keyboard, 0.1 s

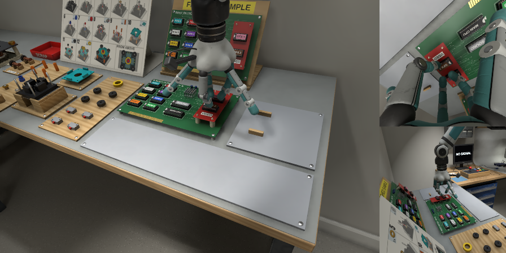R 31 341 516, 0 100 -1, 45 0 89, 26, tips 0 -21 146, 112 -37 130, 12 17 146, -12 17 146, -113 -37 129. Camera 406, -5 64 77, 100 7 0

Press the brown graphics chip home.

> x1
